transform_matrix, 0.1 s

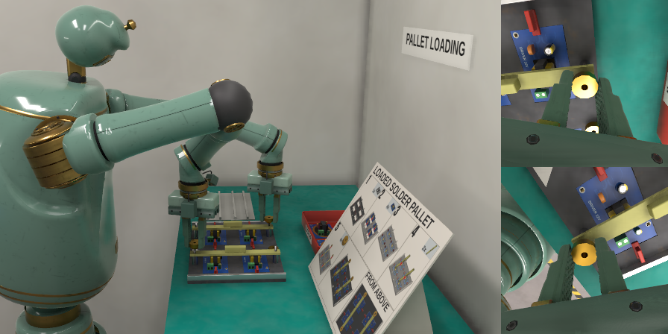R 339 -21 65, 0 0 -100, 92 -39 1, 23. L 547 117 64, 0 0 -100, 90 -44 0, 25. Base. Camera 254 -1261 611, 17 95 -28, 99 -17 1
right matrix: 0.391 0.920 0.004 0.339 0.920 -0.391 -0.005 -0.021 -0.003 0.005 -1.000 0.065; gripper: 0.023
left matrix: 0.435 0.900 -0.003 0.547 0.900 -0.435 -0.003 0.117 -0.004 -0.002 -1.000 0.064; gripper: 0.025
base: 0.000 0.000 0.000

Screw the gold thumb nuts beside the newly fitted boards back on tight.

right matrix: 0.391 0.920 0.003 0.338 0.920 -0.391 -0.003 -0.020 -0.002 0.004 -1.000 0.059; gripper: 0.000
left matrix: 0.436 0.900 -0.002 0.548 0.900 -0.436 -0.002 0.118 -0.003 -0.001 -1.000 0.059; gripper: 0.000
